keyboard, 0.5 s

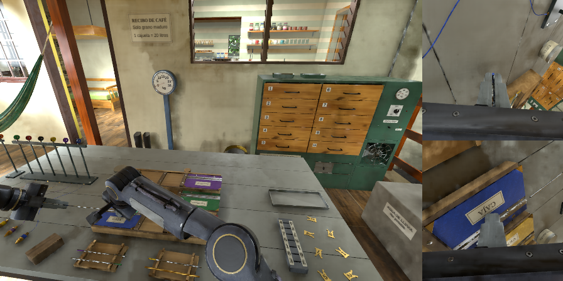R -308 487 486, -39 84 38, -80 -51 32, 0. L -536 494 530, 50 67 55, 9 -67 74, 2. Camera 531, 0 41 91, 100 0 0

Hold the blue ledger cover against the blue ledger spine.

R> f1 w2 L> d4 f1 s1 x2
